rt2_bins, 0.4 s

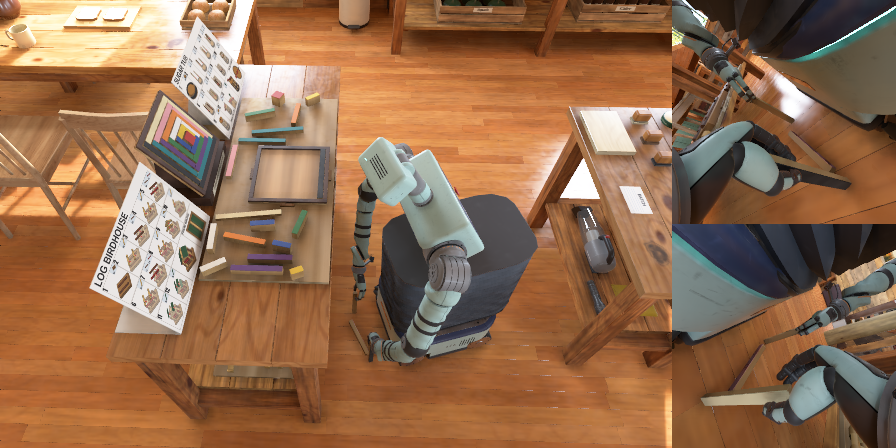R 324 -124 185, 30 4 -95, -1 100 3, 31, tips 12 17 105, 18 61 105, 3 61 105. L 324 119 159, 13 1 -99, -1 100 1, 9, tips 13 -27 104, 19 -48 105, 4 -49 105. Base. Camera 654 821 2048, -15 -58 -80, -97 25 -1

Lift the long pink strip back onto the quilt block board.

0 130 130 127 122 131 104 158 128 128 128 128 128 128 128 128 128 128 128 128 128 128 128 255 128 128 128 128 128 128 128 128 128 128 128 128
